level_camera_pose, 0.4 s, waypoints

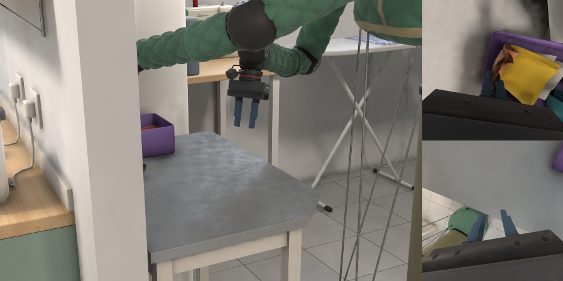R 88 467 1674, -13 96 -24, -87 0 48, 35. L -345 439 1661, -58 76 -28, 69 65 33, 4. Base. Camera 560, 0 30 96, 100 2 0
R522617668487596476413500548035 L414610665442576472569565533004 B500500500

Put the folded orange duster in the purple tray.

L419615668441575471568566533000
